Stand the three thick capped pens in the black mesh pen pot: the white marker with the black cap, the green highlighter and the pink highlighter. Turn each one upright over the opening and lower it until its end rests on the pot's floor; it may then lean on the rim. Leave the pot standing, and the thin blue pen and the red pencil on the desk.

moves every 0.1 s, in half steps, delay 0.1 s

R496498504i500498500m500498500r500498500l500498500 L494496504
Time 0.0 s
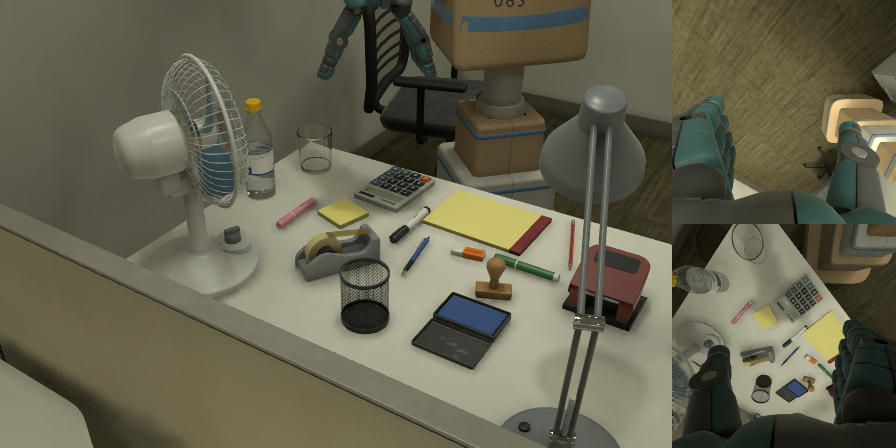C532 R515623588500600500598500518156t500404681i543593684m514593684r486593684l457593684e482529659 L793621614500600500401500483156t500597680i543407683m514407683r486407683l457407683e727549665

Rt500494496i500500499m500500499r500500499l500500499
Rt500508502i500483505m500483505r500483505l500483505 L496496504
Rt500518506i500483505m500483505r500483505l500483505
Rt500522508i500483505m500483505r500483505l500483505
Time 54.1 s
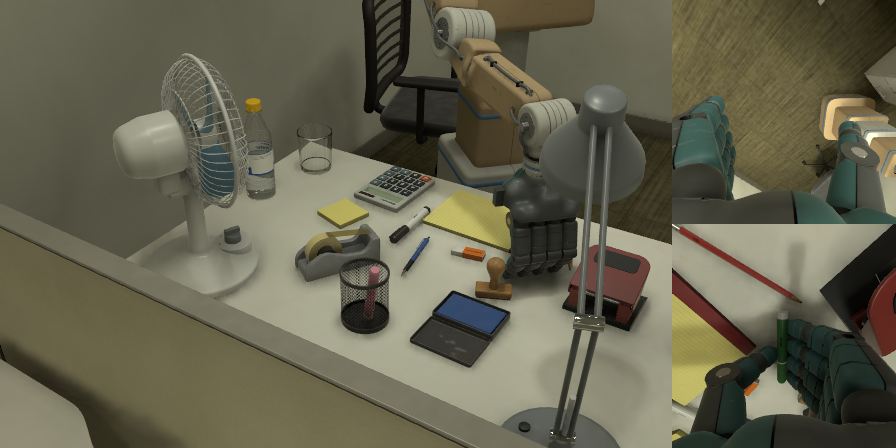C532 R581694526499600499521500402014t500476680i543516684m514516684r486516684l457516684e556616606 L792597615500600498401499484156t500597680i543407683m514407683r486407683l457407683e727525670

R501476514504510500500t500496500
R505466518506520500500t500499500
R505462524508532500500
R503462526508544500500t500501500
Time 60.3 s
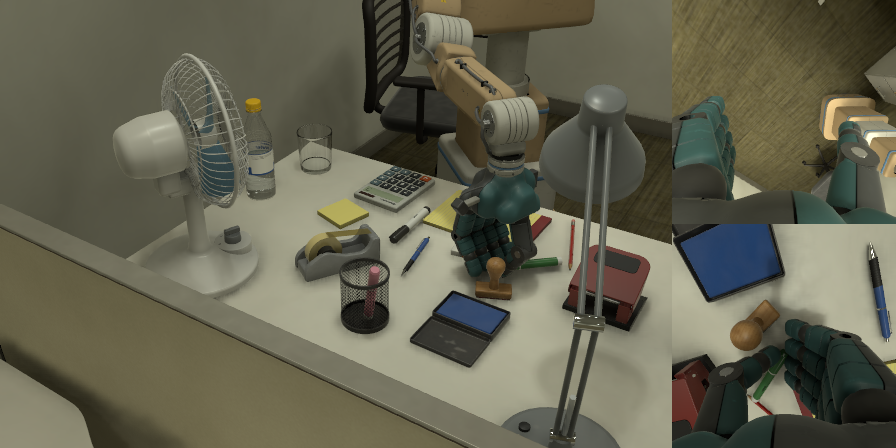C532 R567691524501600496441503581005t500481680i543512683m514512683r486512683l457512683e546621608 L792597615500600498401499484156t500597680i543407683m514407683r486407683l457407683e727525670

R487434522479492513500
R471424515475490517500
R458420504471486523500
R448420494467484527500
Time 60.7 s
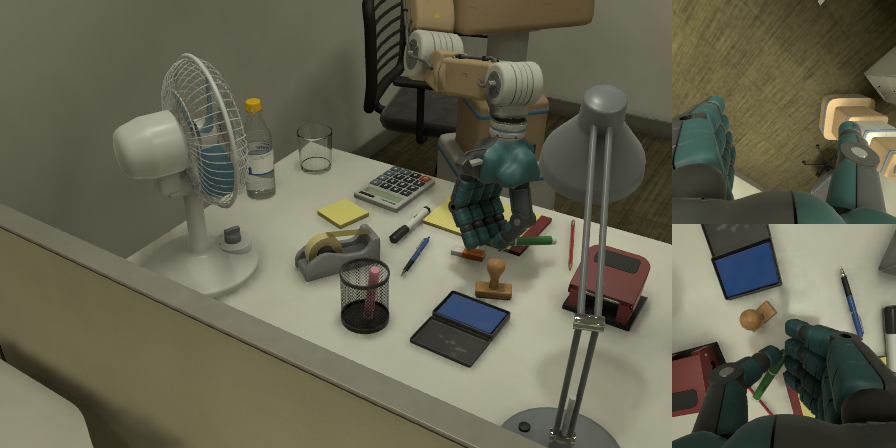C532 R564678528492598481436509576005t500481680i543512683m514512683r486512683l457512683e544632618 L792597615500600498401499484156t500597680i543407683m514407683r486407683l457407683e727525670

R442426488467484529500
R437430482467484531500
R433432477469484533500
R431438473471484533500
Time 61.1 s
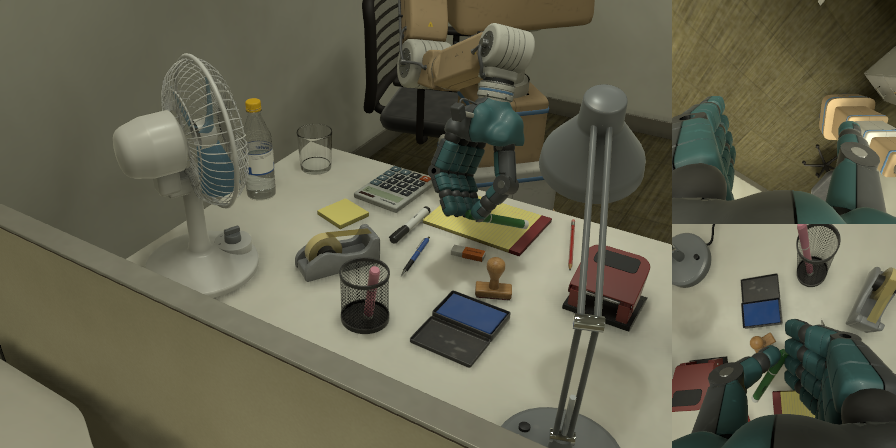C532 R552662525477587456425513565005t500481680i543512683m514512683r486512683l457512683e541639626 L792597615500600498401499484156t500597680i543407683m514407683r486407683l457407683e727525669

R431442469471484535500
R429446469471484537500
R427450467471484537500
R427454467473484537500
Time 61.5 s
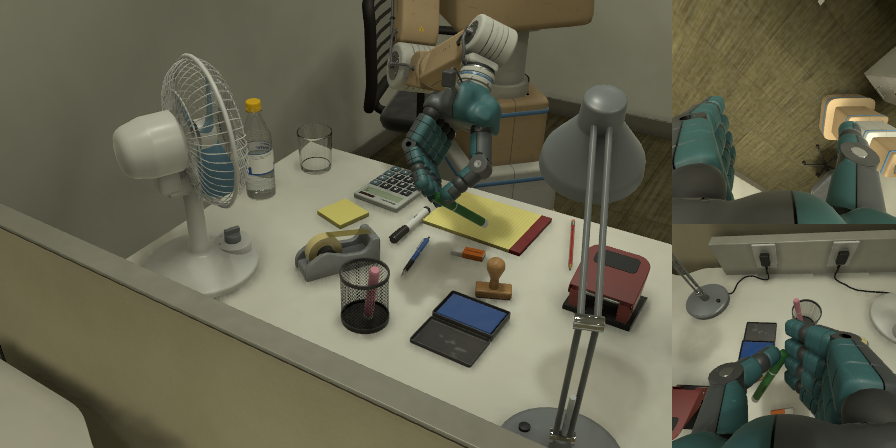C532 R537650518463567435415505553005t500481680i543512683m514512683r486512683l457512683e536642631 L792597615500600498401499484156t500597680i543407683m514407683r486407683l457407683e727525669

R427456467472484539500
R427460465472482541500
R429468467476484539500
R435476471479486537500
